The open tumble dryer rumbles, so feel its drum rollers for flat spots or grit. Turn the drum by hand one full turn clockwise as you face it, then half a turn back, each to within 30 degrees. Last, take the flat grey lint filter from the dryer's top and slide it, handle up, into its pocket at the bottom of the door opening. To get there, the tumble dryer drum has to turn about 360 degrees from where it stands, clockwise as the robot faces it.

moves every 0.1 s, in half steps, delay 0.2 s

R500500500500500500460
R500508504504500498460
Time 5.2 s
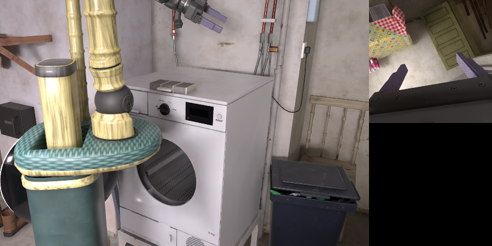C520 R533514534589545491523475594110e441472474

R502520513506502495467
R501536524511504490500
R497550535518506487500
R486552536522506485500
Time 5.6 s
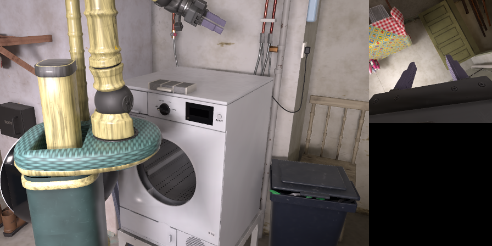C520 R533517536590543491523471593066e442471475

R475546532526504485500
R464538526533504486500
R452534521537502489500
R438528519544500494500
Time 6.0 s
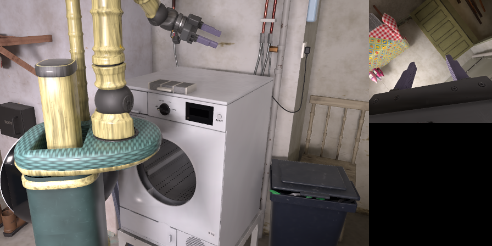C520 R529528543594534495522452585066e445471483

R421522516551498500500
R409518513553496512500
R405516515551494528500
R410514521544494541500
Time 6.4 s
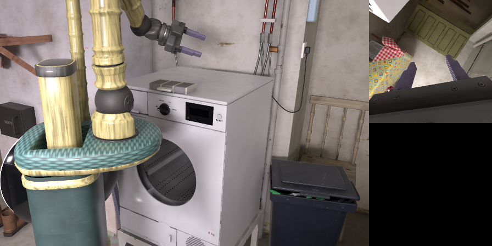C520 R511535548594533509521423560066e442471480

R416514529531496550500
R426514531515496555500e504504467
R433510528502496555500
R445504520496496546500
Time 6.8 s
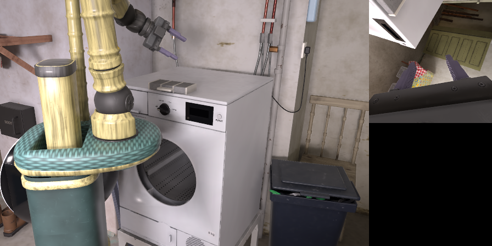C520 R493538553577559523547422541066e439472469

R459500511495496536500
R473498504495496522500
R489498501
hold
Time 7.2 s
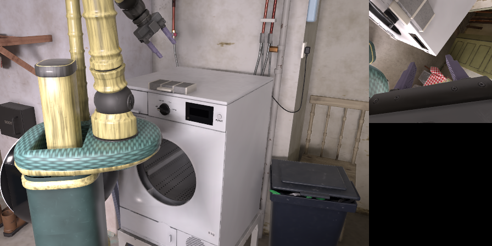C520 R483538556559578523565438545066e441472468

hold
hold
R500504500
R500510500e502510499
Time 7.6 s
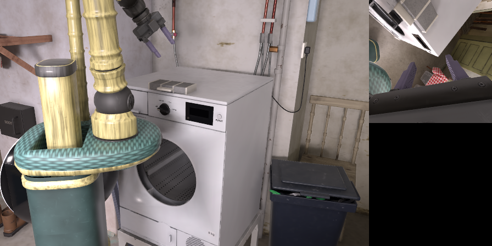C520 R483538556557579522565440546066e441472468

R500516500e502520499
R500522500e501526497
R500528500e500530500
R500534500e500536500
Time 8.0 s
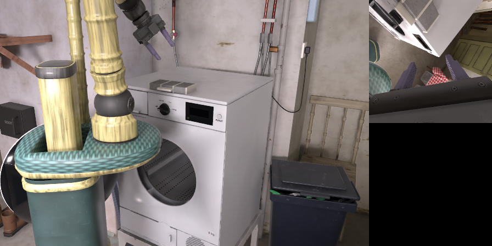C520 R483542556557579522565440546066e442476468

R500538500e500540500
R500544500e500540500
R500550500e499540503
R500548500e499540503
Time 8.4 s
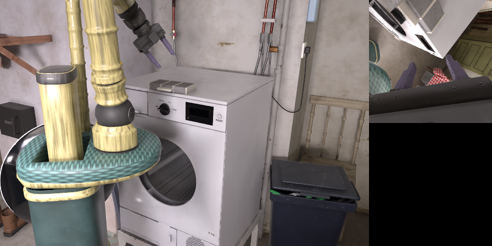C520 R483551556557579522565440546066e442484468

R500542500e500540500
R500538500e500540500
R499538498e499540498
R499540498e499540498
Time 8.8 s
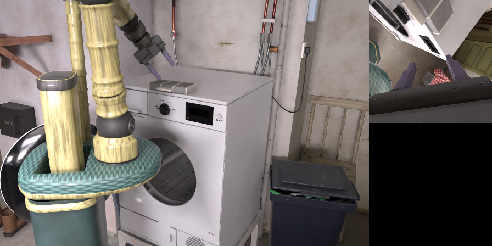C520 R483561556557579522565440546066e441493468

R500540500e500540500
R500538500e502540499
R500540500e502540499
R500538500e500540500
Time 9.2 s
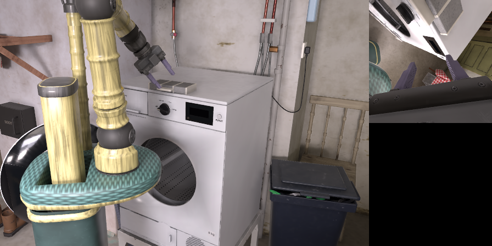C520 R483569556557579522565440546066e441500468

R500540500e500540500
R500540500e500542500
R500542500e500542500
R500540500e499542498
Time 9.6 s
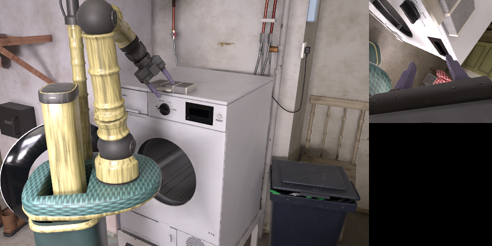C520 R483578556557579522565440546066e442509468

R500542500e500542500
R500540500e499542498
R500538500e499542498
R499540498e500542500
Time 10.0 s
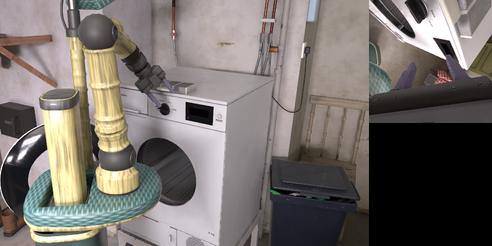C520 R483589556557579522565440546066e442521468

R500542500e500540500
R500540500e500540500
R500540500e500540500
R500540500e500540500
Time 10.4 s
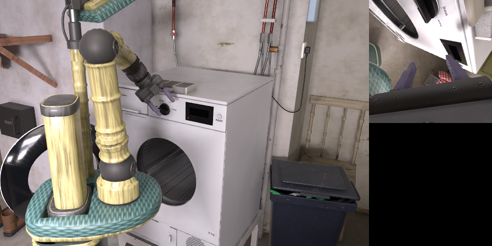C520 R483596556557579522565440546066e441528468

R500540500e500540500
R500538500e500540500
R500540500e500540500
R500540500e500540500
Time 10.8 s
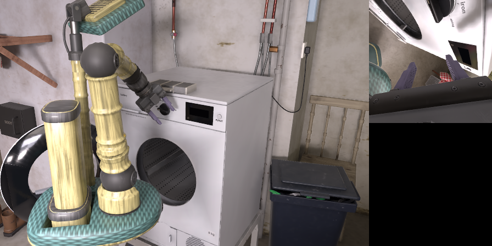C520 R483606556557579522565440546066e442537468

R500542500e500540500
R499540498e499540498
R499538498e499540498
R500536500e502540499
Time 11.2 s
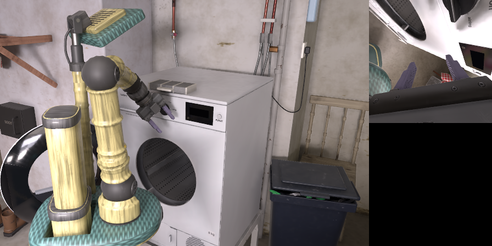C520 R483615556557579522565440546066e442546468

R500540500e500540500
R500540500e500540500
R498538501e500540500
R500540500e500540500
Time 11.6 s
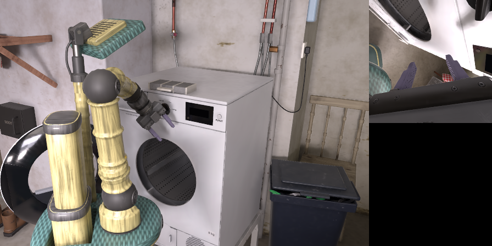C520 R483624556557579522565440546066e441557468

R500540500e500540500
R500536500e499540498
R500530500e501540497
R500524500e500538496
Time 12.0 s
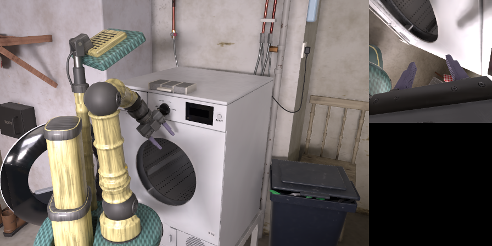C520 R483633556557579522565440546066e441566468

R500520500e499526498
R500514500e500514500
Re500506500
hold
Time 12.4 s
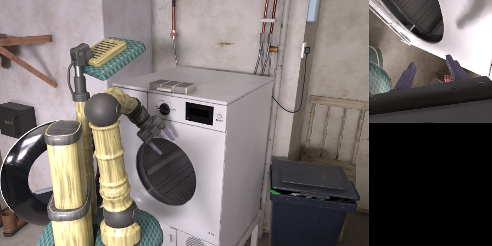C520 R483637556557579522565440546066e441572468

hold
hold
R500504500
R500510500e500508500
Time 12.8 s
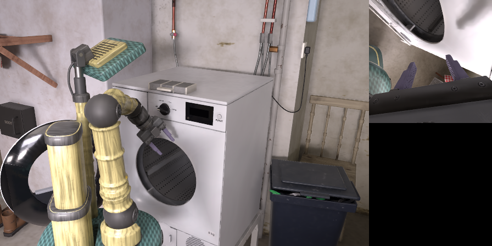C520 R483638556557579522565440546066e441572468

R500516500e500516500
R498522501e500524500
R498528501e500530500
R500536500e500536500
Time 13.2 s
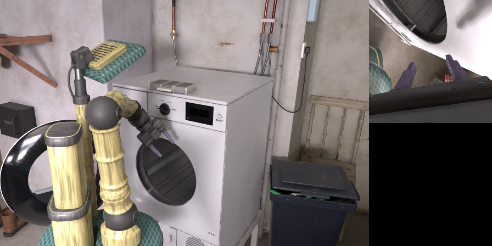C520 R483640556557579522565440546066e441574468

R500542500e500540500
R500548500e501542502
R500550500e501542502
R500546500e500540500
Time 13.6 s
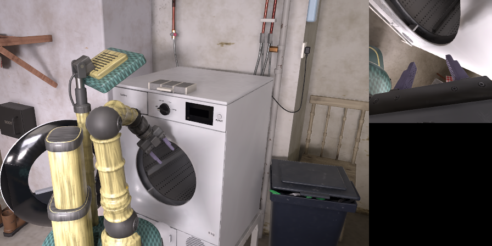C520 R483651556557579522565440546066e442584468

R500542500e500540500
R500540500e499540498
R500540500e499540498
R499540498e499540498
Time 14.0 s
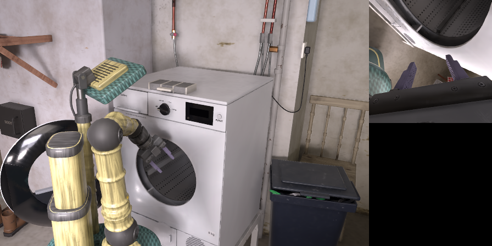C520 R483660556557579522565440546066e442593468

R499538498e501540497
R500540500e500540500
R500540500e500540500
R500540500e500540500
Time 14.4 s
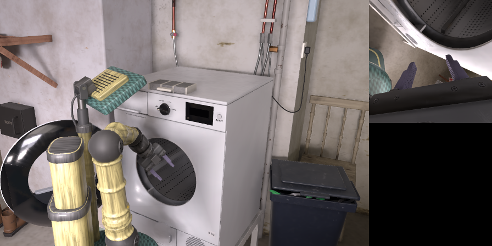C520 R483669556557579523565440546066e442602468

R500540500e500540500
R500538500e500540500
R500538500e499540498
R500540500e500540500
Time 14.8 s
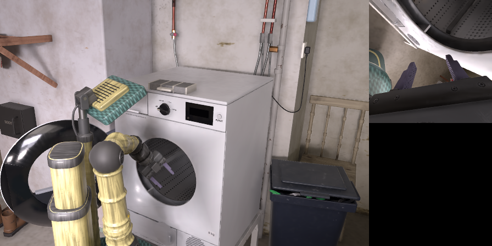C520 R483678556557579522565440546066e442611468

R500540500e500540500
R500540500e500540500
R500538500e499540498
R500540500e500540500
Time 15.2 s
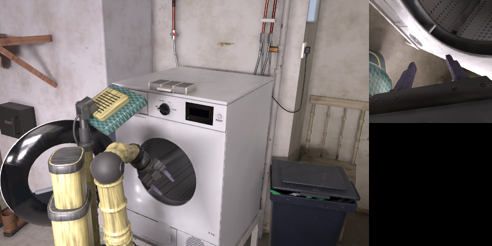C520 R483687556557579522565440546066e441620468

R500538500e502540499
R500540500e502540499
R500540500e500540500
R500540500e500540500
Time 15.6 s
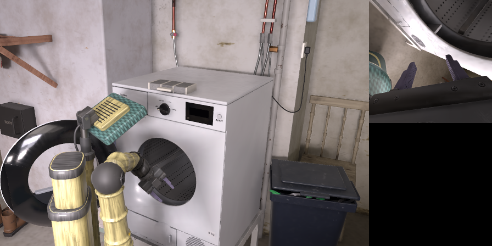C520 R483696556557579522565440546066e442628468

R500540500e499540498
R500538500e499540498
R500540500e499540498
R500540500e499540498
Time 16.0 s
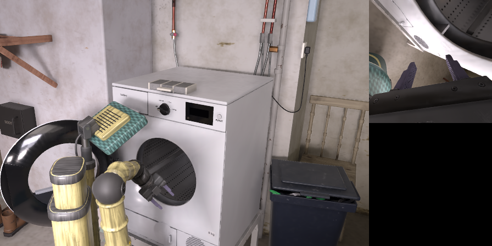C520 R483705556557579522565440546066e442637468

R500540500e500540500
R500538500e500540500
R500540500e500540500
R499538498e501540497
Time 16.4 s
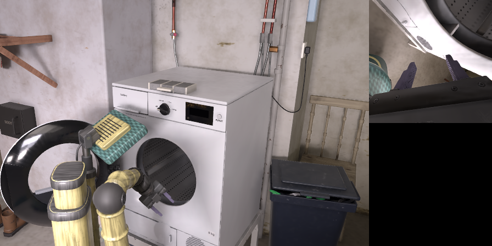C520 R483713556557579522565440546066e441644468

R500532500e501540497
R500524500e500538496
R500518500e499526498
R500512500e500514500
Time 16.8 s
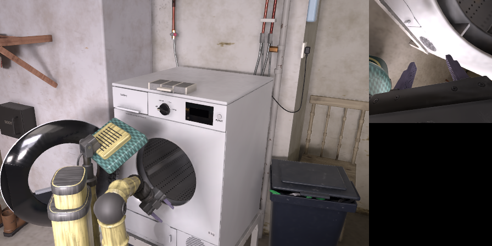C520 R483721556557579522565440546066e442655468

hold
hold
R516506510491492491500
R536512518484484481500
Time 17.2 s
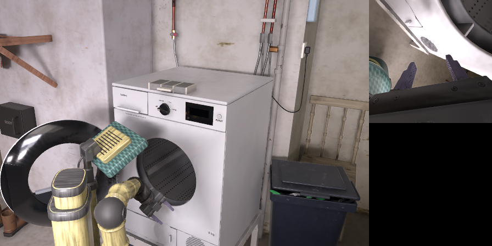C520 R483723556557579522565440546066e442657468

R544506521483480468500
R546492522486480453500
R539476530494486445500
R529458542502496444500
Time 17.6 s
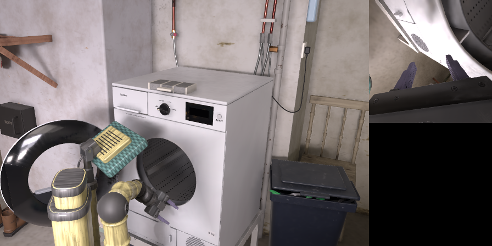C520 R492723561572566522543433561066e443656475

R522444563508508443500
R519436582512516447500
R521430590516520455500
R527422587520524459500
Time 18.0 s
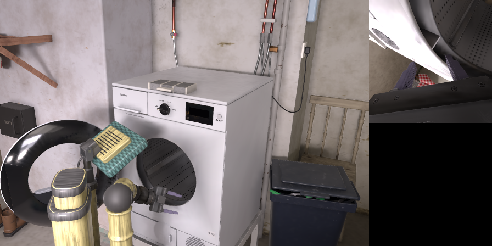C520 R497712574593530520514419557066e446656494

R542418577526522461500
R556416566528520462500
R565414555528518462500
R567412552527518460500
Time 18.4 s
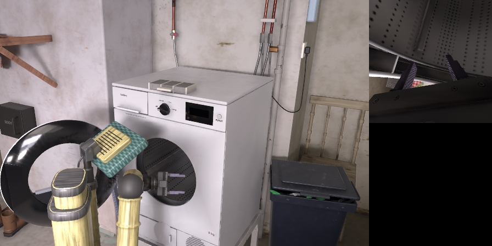C520 R506694591600500507497408540066e452661516

R557410550524518453500
R545410552520518446500
R521412552514514438500
R496416551505512433500
